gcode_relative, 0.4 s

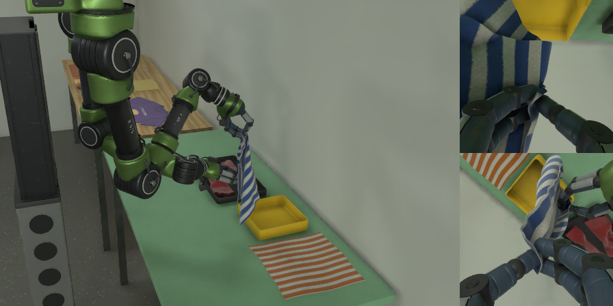R 524 -22 393, 46 14 -88, -73 63 -28, 0, tips 0 -5 142, 12 6 145, -12 6 146. L 539 33 201, 93 -6 -37, 7 100 0, 0, tips 0 7 146, 12 -6 147, -12 -8 146. Base. Camera -65 -1379 1014, 34 84 -43, 93 -36 3

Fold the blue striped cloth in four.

T2 G91 G1 X0.0 Y0.0 Z0.0 A0.0 B0.0 C0.0 S0.5
T2 M100 (thumb) 0.0 -1.5 -0.1
T2 M100 (index) 0.0 3.8 -0.8
T2 M100 (middle) 0.0 4.0 0.6
